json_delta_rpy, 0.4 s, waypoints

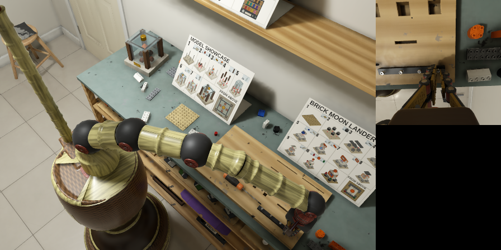R 478 -693 55, 0 0 -100, 15 -99 0, 8. Base. Camera -65 -753 1298, 35 47 -81, 79 -61 -1

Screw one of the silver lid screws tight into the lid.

{"arm": {"position": {"x": 1.6, "y": 21.5, "z": 36.2}, "rotation": {"roll": -0.1, "pitch": 0.0, "yaw": 3.2}, "grip": 0.00}, "base": {"forward": 0.0, "left": 0.1, "turn_left": 0.0}}
